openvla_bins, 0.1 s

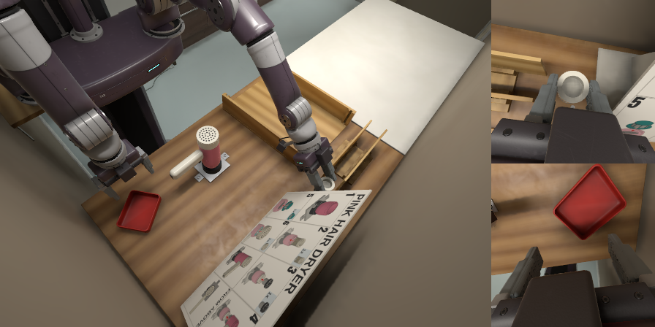R -294 45 634, -5 49 87, -68 62 -39, 94. L 222 53 682, 47 78 41, -70 61 -38, 42. Base. Camera 1551, 5 -49 -87

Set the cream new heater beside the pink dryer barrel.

128 128 128 128 128 128 255 112 118 132 128 129 130 98 128 128 128
